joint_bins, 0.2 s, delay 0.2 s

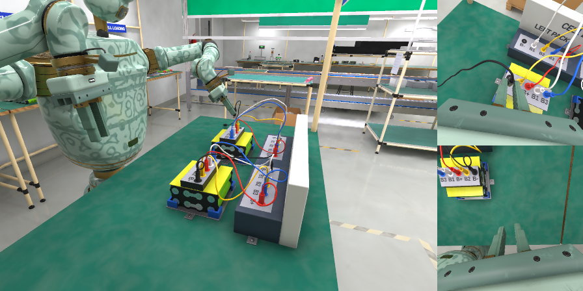R joints 85 82 -47 132 149 -133 89, 370 -348 252, 15 2 -99, 19 -98 1, 20. L joints 117 49 -111 131 84 -96 129, 507 214 168, 59 13 -80, 21 -98 0, 13. Torso joints 267. Base. Camera 752 -695 431, -29 86 -41, 95 32 1

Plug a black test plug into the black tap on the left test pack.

128 128 128 128 128 128 129 47 123 127 128 124 121 133 125 0 128 128 128 128
